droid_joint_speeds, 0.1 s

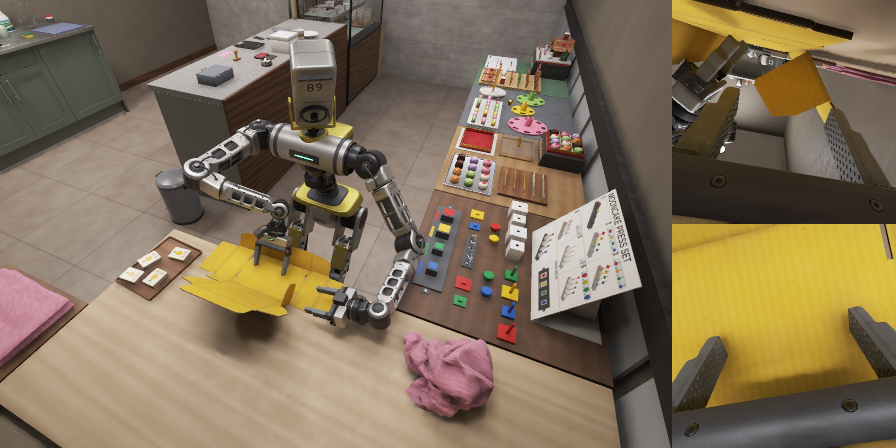R joints 90 11 -113 118 47 -81 114, 384 4 868, 53 3 -85, 6 -100 0, 100. L joints 24 44 -18 75 123 -85 92, 452 224 907, 5 -97 -23, 100 5 0, 70. Torso joints 402. Base. Camera 943 540 1780, -65 -32 -69, -45 89 0

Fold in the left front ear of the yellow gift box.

[0.00, 0.00, 0.00, 0.00, 0.00, 0.00, 0.00, 0.09, -0.07, 0.05, 0.05, 0.05, 0.03, -0.01, 0.00, 0.36, 0.000, 0.000, 0.000, 0.00]
